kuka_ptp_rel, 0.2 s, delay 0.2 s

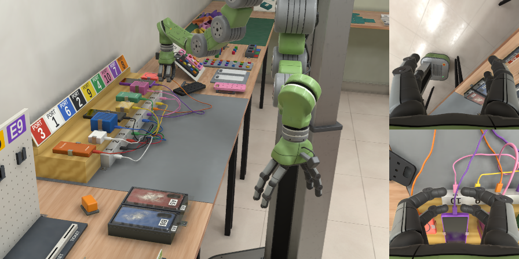R joints 73 28 15 54 138 121 5, 235 -706 115, -1 -1 -100, 48 88 -1, 23, tips 19 -19 130, 18 19 130, -18 19 130, -18 -19 131. L joints 66 -16 84 47 117 152 -124, 250 576 256, 0 0 -100, 100 10 0, 126, tips 18 74 147, 18 -74 147, -18 -74 147, -18 74 147. Torso joints 820. Base. Camera 784 1532 893, -27 -87 -41, -96 28 3

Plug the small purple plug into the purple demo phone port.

R: PTP_REL {A1 3.37, A2 -6.70, A3 4.58, A4 4.92, A5 -3.06, A6 4.82, A7 -6.57}
R: GRIP(23.1)
